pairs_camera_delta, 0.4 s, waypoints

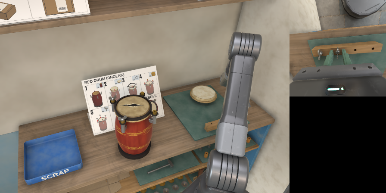R 473 106 1327, -1 79 61, -93 22 -30, 28. Base. Camera 967, 0 -79 -62

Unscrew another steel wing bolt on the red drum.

position x=-100 y=-62 z=-105 rotation rx=+0.5 ry=-18.8 rz=-14.7 | base forward=+0 left=+0 turn_left=+0.0
